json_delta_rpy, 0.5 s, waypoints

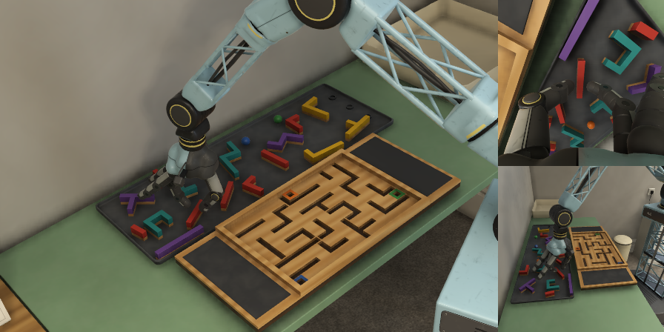R 828 -33 58, 9 2 -100, 98 16 9, 21, tips 0 -23 176, 30 122 159, 0 21 178, -30 123 159. Base. Camera -22 1083 1231, 42 -67 -61, -88 -48 -7

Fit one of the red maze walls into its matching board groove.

{"arm": {"position": {"x": 0.4, "y": 0.2, "z": -19.8}, "rotation": {"roll": 0.0, "pitch": 0.0, "yaw": 0.1}, "grip": 0.09, "thumb": {"thumb_x": 0.0, "thumb_y": 4.0, "thumb_z": 0.0}, "index": {"index_x": 0.0, "index_y": 2.0, "index_z": -2.0}, "middle": {"middle_x": 0.0, "middle_y": -4.0, "middle_z": 0.0}, "ring": {"ring_x": 0.0, "ring_y": 2.8, "ring_z": -2.0}}}
